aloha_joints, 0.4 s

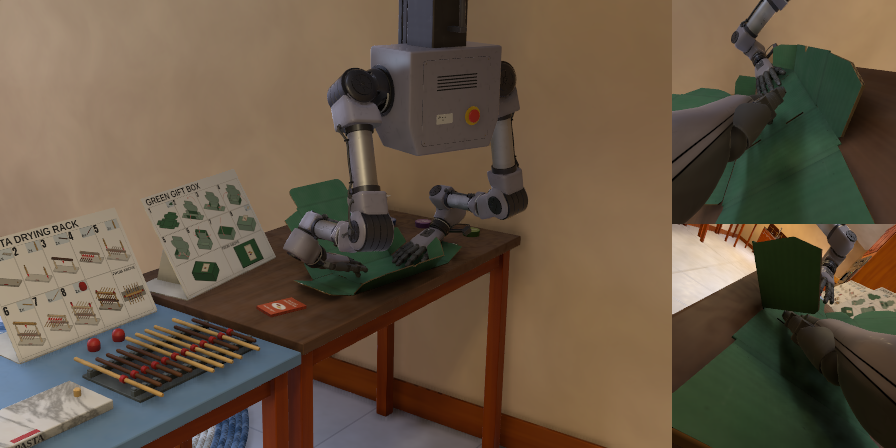R joints -7 11 91 60 -95 -102, 286 -193 761, -4 23 -97, -21 95 23, 32, tips 56 104 74, 31 145 94, 5 157 97, -20 146 95, -44 122 86. L joints -33 8 117 59 -70 -83, 210 143 797, 7 -26 -96, -27 92 -27, 12, tips 56 -104 75, 29 -135 105, 5 -127 123, -20 -144 98, -45 -123 84. Torso joints 551. Base. Camera -1866 1445 1707, 82 -50 -28, -53 -85 0
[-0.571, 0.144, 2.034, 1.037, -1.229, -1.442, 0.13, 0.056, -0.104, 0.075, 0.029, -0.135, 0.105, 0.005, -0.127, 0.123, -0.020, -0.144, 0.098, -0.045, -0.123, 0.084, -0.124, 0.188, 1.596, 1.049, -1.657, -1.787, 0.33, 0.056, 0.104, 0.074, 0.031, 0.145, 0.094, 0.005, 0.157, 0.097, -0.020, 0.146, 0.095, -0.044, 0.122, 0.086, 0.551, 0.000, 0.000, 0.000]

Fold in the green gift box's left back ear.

[-0.770, 0.517, 2.109, 1.335, -0.865, -1.386, 0.28, 0.056, -0.104, 0.075, 0.030, -0.143, 0.097, 0.005, -0.148, 0.108, -0.020, -0.144, 0.098, -0.044, -0.124, 0.084, -0.133, 0.148, 1.602, 0.938, -1.647, -1.784, 0.17, 0.056, 0.104, 0.074, 0.030, 0.134, 0.106, 0.005, 0.144, 0.111, -0.019, 0.135, 0.106, -0.044, 0.122, 0.086, 0.550, 0.000, 0.000, 0.000]
